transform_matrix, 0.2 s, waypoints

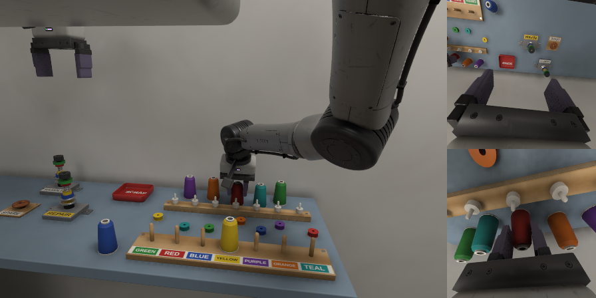R 570 -86 51, 26 2 -97, -8 100 0, 34. L 405 302 368, 0 0 -100, 0 100 0, 94. Base. Camera -161 -188 378, 94 19 -27, 20 -98 2
right matrix: -0.963 -0.081 0.256 0.570 -0.077 0.997 0.024 -0.086 -0.257 0.004 -0.966 0.051; gripper: 0.034
left matrix: -1.000 -0.001 -0.001 0.405 -0.001 1.000 0.000 0.302 0.001 0.000 -1.000 0.368; gripper: 0.094
base: 0.000 0.000 0.000

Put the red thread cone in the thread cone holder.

right matrix: -0.963 -0.081 0.256 0.570 -0.077 0.997 0.024 -0.086 -0.257 0.003 -0.966 0.051; gripper: 0.028
